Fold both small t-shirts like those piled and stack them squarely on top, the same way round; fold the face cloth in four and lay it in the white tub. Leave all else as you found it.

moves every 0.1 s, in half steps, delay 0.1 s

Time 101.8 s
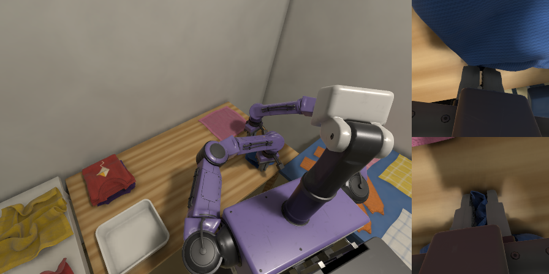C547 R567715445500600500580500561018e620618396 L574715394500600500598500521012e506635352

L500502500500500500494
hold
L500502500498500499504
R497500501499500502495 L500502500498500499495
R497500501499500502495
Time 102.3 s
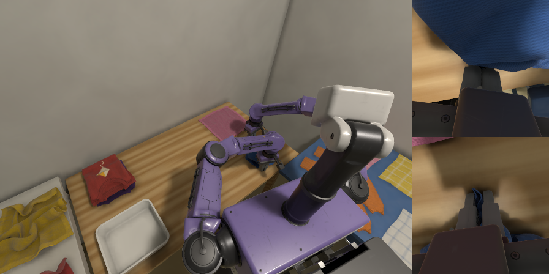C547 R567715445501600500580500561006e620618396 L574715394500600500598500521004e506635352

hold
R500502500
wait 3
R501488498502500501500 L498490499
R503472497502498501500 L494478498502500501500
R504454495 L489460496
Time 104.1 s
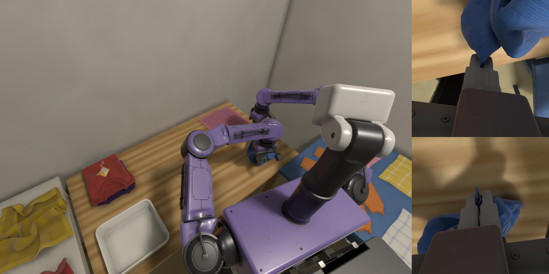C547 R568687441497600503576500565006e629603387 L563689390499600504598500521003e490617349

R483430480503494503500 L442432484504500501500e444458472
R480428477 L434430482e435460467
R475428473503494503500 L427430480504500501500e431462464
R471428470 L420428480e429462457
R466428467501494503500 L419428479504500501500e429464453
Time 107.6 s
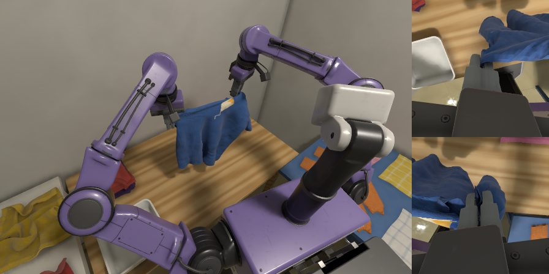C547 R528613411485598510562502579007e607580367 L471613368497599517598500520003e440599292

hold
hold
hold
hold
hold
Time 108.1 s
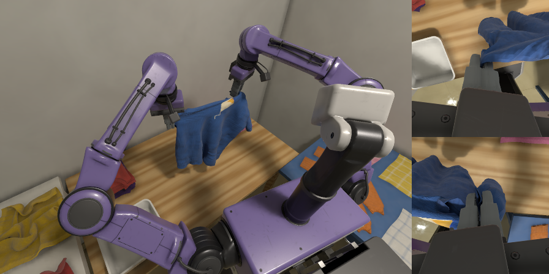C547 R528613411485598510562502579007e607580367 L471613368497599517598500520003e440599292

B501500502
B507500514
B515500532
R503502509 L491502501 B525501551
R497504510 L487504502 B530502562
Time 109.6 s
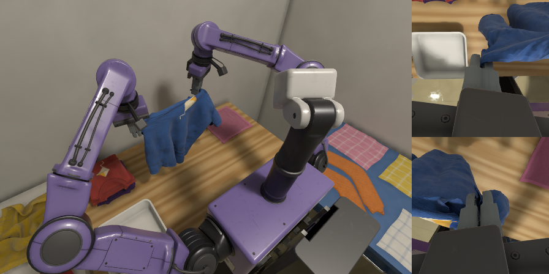C547 R490613414483598506540502592007e577580391 L445613358493599515590500544003e434599277

hold
R510500507
hold
hold
R500500500500500500500 L500500500500500500500
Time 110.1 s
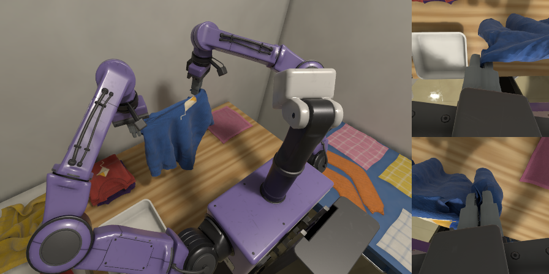C547 R490613414483598506540502592007e578580391 L445613358493599515590500544003e434599277

hold
hold
hold
hold
hold
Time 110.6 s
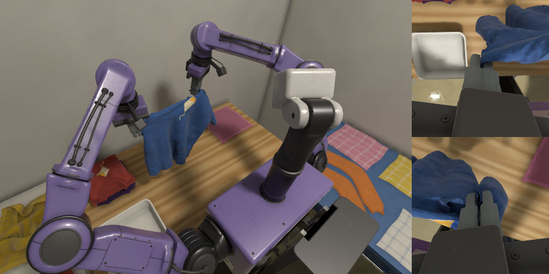C547 R489613413482598505541503591007e577580390 L446613358493599516590499543003e434599277

hold
hold
hold
R504502514504500501500 L494500513501498503500
R506502523505500504500 L492500527505500504500
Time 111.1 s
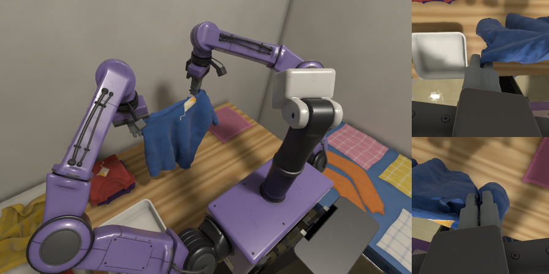C547 R489613413482598505541503591007e578580390 L446613358493599516590499543003e434599277

R505502533506502506500 L489502543509500505500
R507502538506502508500 L488502553511502505500
R506502542508504509500 L487504557510502507500
R507504540508504509500 L486502560512504508500
R507504540507504511500 L486504559512504508500e493514537
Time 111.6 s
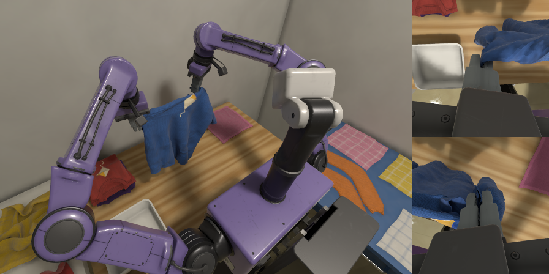C547 R489613419477597509542502591007e581580392 L444613367491597521591500541003e434599283

R509504538507504511500 L486504559513504506500e491518537
R508504536508504509500 L490504553513502506500
R508504534508504507500 L492504548511502505500
R508506528506504506500 L495504536509502505500
R510508522 L496508526
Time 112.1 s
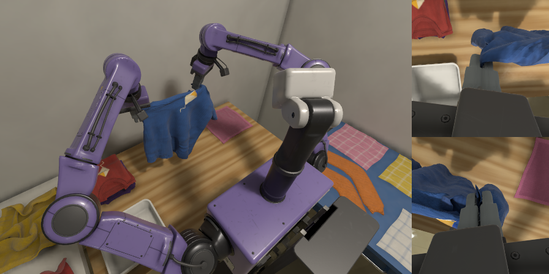C547 R490613425471595514545501589007e585580394 L442614378488595529593500538003e433602290

R512514516502504501500 L501514517504500501500
R513524512 L501522511
R512538508 L502536507
R513552504501502498500 L501550503500498500500
R514564502e521510515 L501564503498498499500e483530495
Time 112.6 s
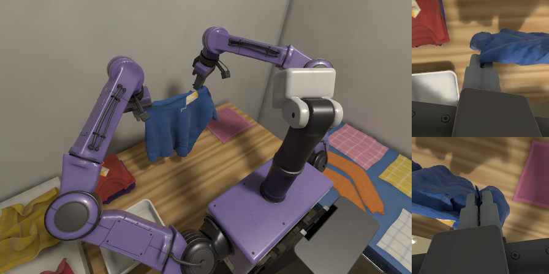C547 R491618427470594516547501588007e587581395 L442618381487594531593500537003e431604290

R514572502499502496500e520512517 L501572503e480536496
R515576500499502496500e517512518 L501576503496498499500
R515578498499502496500e514510515 L502578501496498499500
R519580493499502496500e515508513 L503578497496498499500
R523580488499502496500e515508511 L509578492496498499500
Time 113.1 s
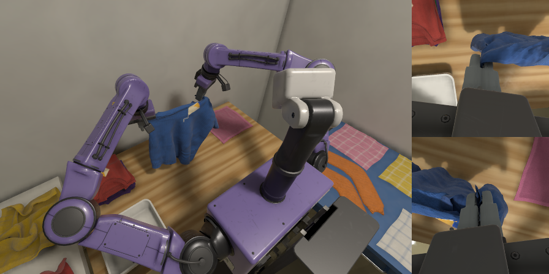C547 R493632426471595515549501587007e591583398 L443632381488595530593500537003e428611289

R527580481498502493500e518506510 L515578486496498499500
R530582476498502493500e519506506 L522580477494498498500
R537584469498502493500 L526584468494500498500
R540588464498500493500 L531586461494500498500
R542588459498500493500 L534588458495500496500
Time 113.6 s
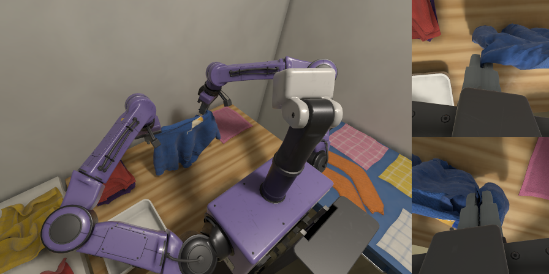C547 R498648422475596514551501586007e594584399 L446648377489596527593500537003e425617286

R543588457498500493500 L536586457493498496500
R543588457496502492500e511502504 L534586456e489532476
R544586459496502492500e507504504 L534586456492498498500e490534478
R544586459496502492500e503504505 L533584456492498498500
R542584459496500492500e497502503 L532582458492498498500
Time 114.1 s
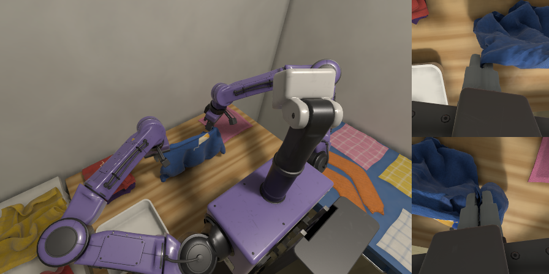C547 R506665413479597512552501585007e596584399 L454666369491597523593500537003e423623281

R543584457497500491500e492502504 L533582456492500498500
R543584455 L533582456492500498500
R545582455497500491500 L533582456492500498500
R545580455496500492500 L532578458492498498500
R543576457496500492500 L529574459495498496500
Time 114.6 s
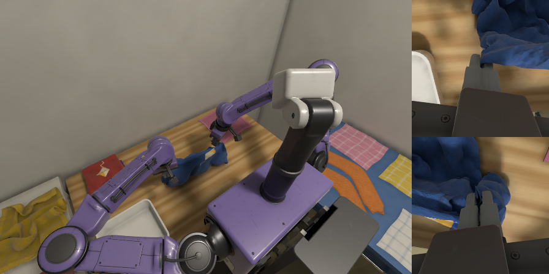C547 R513682403483598510553501585007e593584399 L460682360493598517593500537003e422628278

R540574458496500492500 L529570461495498496500
R538570459496500492500e465500500 L526568462495498496500e496530492
R537566461496500492500e462502501 L526566462492498498500e497530497
R536566463496500492500e458504500 L526564464492498498500
R536564463496498492500e453502496 L525562466492500498500
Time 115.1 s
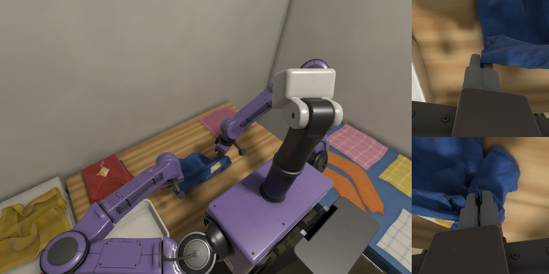C547 R519695396487599508554501584007e588583398 L466695353495599514593500537003e421633277

R534560464496498492500e452504494 L525558468494500498500
R531554468498498493500e452504494 L522554469494500498500
R527544473498498493500 L516544474494498498500
R523536480498498493500 L513534479
R516522488 L508520488
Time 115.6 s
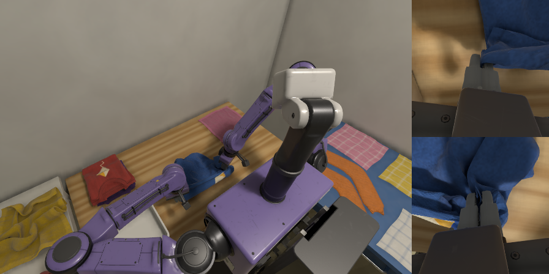C547 R525707388491599505555501584007e577584397 L471707346496600509593500537003e421638277

hold
L501504498
hold
hold
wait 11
R506502500499500497511 L499500497498500499514
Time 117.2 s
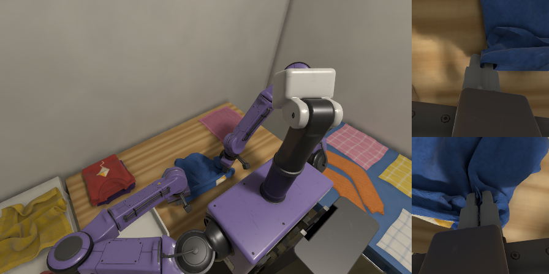C547 R526709387492600505554501584007e575584397 L472709345497600508593500538003e421639277

R506502500499500496528 L498500499496500499532
R504500499497500495500 L501498498497502497500
R503496499497498495503 L502496501496502499503
R501494498497498495500 L502494501494502498500
R501492498497500495503 L502492501494504498503
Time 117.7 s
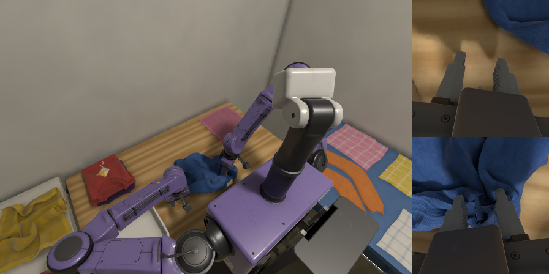C547 R527709387494600504554500584038e576585398 L471709345498600506593500537038e421638277

R502486501495500494500 L504486501493504496500
R504478501495500494504 L504478499493504496503
R506462500495500494500 L508462500492504498500
R511450499496500492503 L510448501492504498503
R513434500496500492500 L515434500492504498500
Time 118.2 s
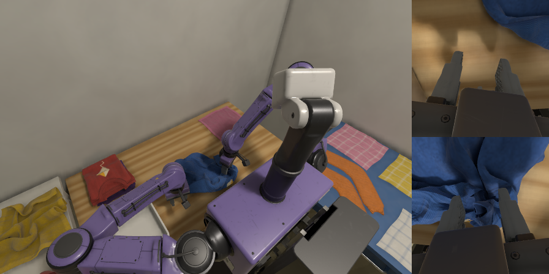C547 R527704387498600501554500584048e582585400 L472704345500600501594500534047e421635280

R517426499496500492503e570492497 L516426501492504498504e504464514
R518416501496500492500 L520418502492504498500e505460516
R519412500495500494503 L522412503492504498503e507456517
R519410500495500494500e572496489 L522410503e510450516
R519410500495500494503e571508499 L521410500494502498503e512448514
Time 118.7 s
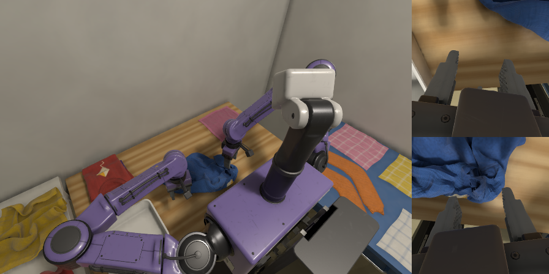C547 R531688387503600498554500584054e598583398 L476688345501600496595500531054e422626283

R519414500496500492500e565520512 L519414500494502498500e513450512
R518420501497500495503e559532520 L518420501494504498503
R516432503497500495500e547532523 L516430503494502498500
R512444502e534528519 L514444502496502499500
R508464500e519518512 L508464500
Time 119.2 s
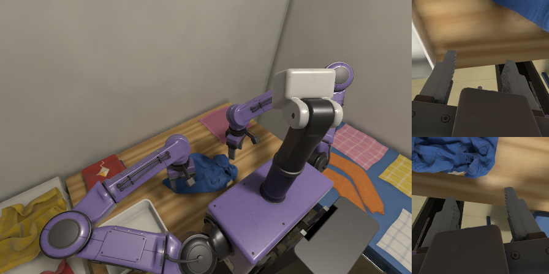C547 R534673387506600496554500584060e608587400 L479673346502600493595500530060e425618285

L504482499
hold
hold
hold
R484502499e482504511 L485498495500504500500
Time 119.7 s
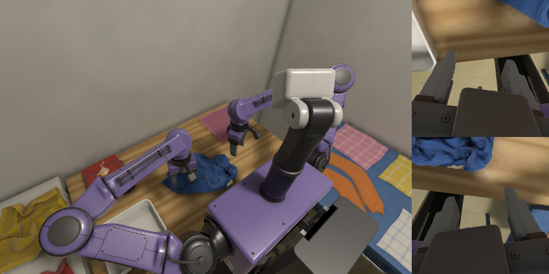C547 R535668387507600495554500584060e611590402 L480668346502600492596500530060e426615285

R466502500e464506520 L470496489502510501503
R448504499500502500500e445502521 L451494483504516501500
R435508499502502501500e435496513 L439492479508520500500
R428512497 L429490478508522500500
R422514495501502503500 L424488475510526501500
